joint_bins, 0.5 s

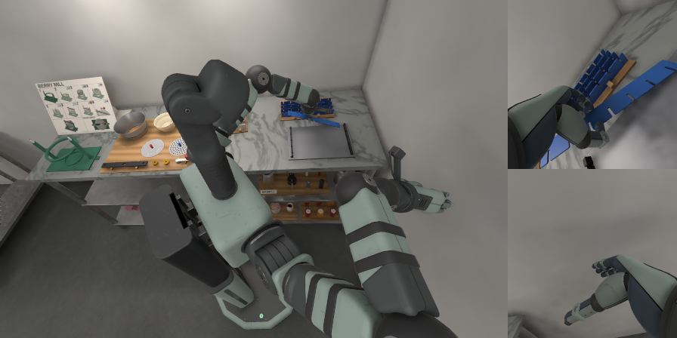R joints 170 49 51 138 79 5 67, 455 -261 336, 65 36 -67, 46 -89 -3, 81, tips 13 -10 103, 18 89 104, 3 90 105, -11 90 102. L joints 118 16 26 79 54 -2 20, 610 319 63, 0 0 -100, -61 -79 -1, 17, tips 14 -18 91, 14 -58 92, 5 -38 54, -8 -36 48. Torso joints 711. Base. Camera 20 -328 862, 21 55 -81, 85 -51 -13

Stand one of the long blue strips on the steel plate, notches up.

128 128 128 128 128 128 128 255 128 128 128 128 128 128 128 128 128 128 128 128 130 128 128 129 129 127 127 6 128 128 128 128 128 128 128 128 128 128 128 128 128 128 128 128
